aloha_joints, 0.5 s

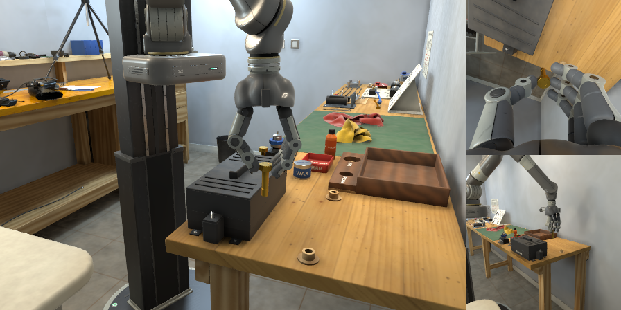R joints 34 44 23 98 -34 48 -58, 614 -160 202, 3 2 -100, 71 70 3, 22, tips 0 -23 176, 30 22 178, 0 23 178, -30 20 178. Torso joints 983. Base. Camera 1079 -689 440, -69 66 -30, 69 72 0
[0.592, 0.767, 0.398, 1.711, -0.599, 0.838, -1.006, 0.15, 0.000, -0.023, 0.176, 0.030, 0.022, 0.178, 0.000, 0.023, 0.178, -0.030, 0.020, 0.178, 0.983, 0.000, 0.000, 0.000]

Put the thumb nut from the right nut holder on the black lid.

[0.867, 0.726, 0.572, 1.901, -0.766, 0.805, -1.812, 0.05, 0.000, -0.021, 0.175, 0.030, 0.022, 0.178, 0.000, 0.019, 0.177, -0.030, 0.020, 0.178, 0.984, 0.000, 0.000, 0.000]
